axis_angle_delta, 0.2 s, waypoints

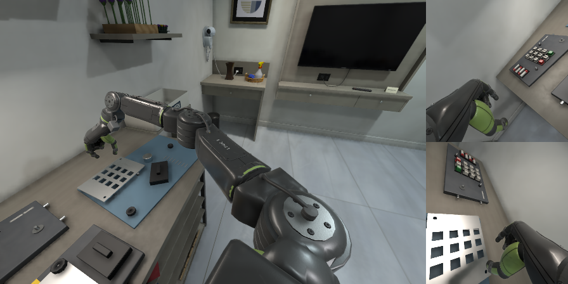R 685 -207 90, 10 -4 -99, 53 85 2, 29, tips 15 16 124, 15 77 126, 6 43 74, -10 40 66, -21 39 60. L 384 444 227, 0 0 -100, -100 0 0, 28, tips 15 -17 124, 15 -77 125, 6 -43 74, -10 -40 66, -21 -39 60. Base. Head -54 35. Camera 74 -70 477, 48 -66 -58, -81 -58 0

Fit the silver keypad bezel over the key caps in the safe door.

right position: 0.0 0.0 0.0; rotation: -1.00 0.00 0.03 0.1; gripper: 2.8; thumb: 0.0 0.0 0.0; index: 0.0 0.0 0.0; middle: 0.0 0.0 0.0; ring: 0.0 0.0 0.0; little: 0.0 0.0 0.0
left position: 0.0 0.0 0.0; rotation: 0.07 -0.99 -0.15 0.1; gripper: 2.8; thumb: 0.0 0.0 0.0; index: 0.0 0.0 0.0; middle: -0.1 0.0 0.0; ring: 0.0 -0.1 0.0; little: 0.0 0.0 0.0
base: 0.0 0.0 -3.0
